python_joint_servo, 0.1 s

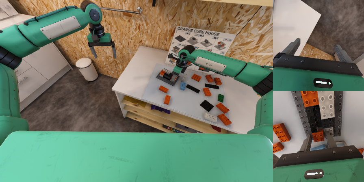R joints 79 49 -88 94 -98 84 -9, 621 -286 52, 1 0 -100, 82 -57 0, 43. L joints 96 39 -86 94 95 -98 55, 620 199 235, 0 0 -100, 0 100 0, 110. Torso joints 554. Base. Camera 128 1 574, 57 1 -82, 1 -100 0
right.servo_j([1.381, 0.848, -1.539, 1.644, -1.710, 1.461, -0.160])
right.gripper.move(0.043)
left.servo_j([1.683, 0.687, -1.494, 1.638, 1.666, -1.711, 0.962])
left.gripper.move(0.110)
torso.move(0.554)
base.move(0.000, 0.000, 0.000)

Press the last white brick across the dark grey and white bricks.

right.servo_j([1.400, 0.857, -1.528, 1.659, -1.696, 1.486, -0.156])
left.servo_j([1.683, 0.687, -1.494, 1.639, 1.666, -1.711, 0.962])
